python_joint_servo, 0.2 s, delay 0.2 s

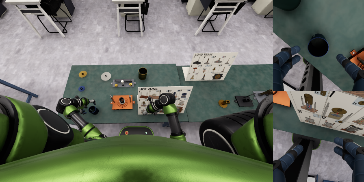R joints -12 -26 127 41 -104 91, 267 -109 181, 0 0 -100, 35 -94 0, 68, tips 0 -43 145, 12 42 146, -12 41 146. L joints 49 -14 110 40 -99 89, 317 386 130, 0 -1 -100, 68 -73 0, 80, tips 0 49 145, 12 -48 146, -12 -48 146. Torso joints 805. Base. Head 0 66. Camera 91 1 968, 41 0 -91, 0 -100 0
right.servo_j([-0.212, -0.446, 2.220, 0.713, -1.816, 1.590])
right.gripper.move(0.068)
right.move_thumb(0.000, -0.043, 0.145)
right.move_index(0.012, 0.042, 0.146)
right.move_middle(-0.012, 0.041, 0.146)
left.servo_j([0.857, -0.250, 1.928, 0.707, -1.727, 1.561])
left.gripper.move(0.080)
left.move_thumb(0.000, 0.049, 0.145)
left.move_index(0.012, -0.048, 0.146)
left.move_middle(-0.012, -0.048, 0.146)
torso.move(0.805)
base.move(0.000, 0.000, 0.000)
head.move(-0.002, 1.149)

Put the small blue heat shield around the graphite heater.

left.servo_j([0.856, -0.252, 1.906, 0.700, -1.704, 1.540])
left.move_thumb(0.000, 0.048, 0.145)
left.move_index(0.012, -0.047, 0.146)
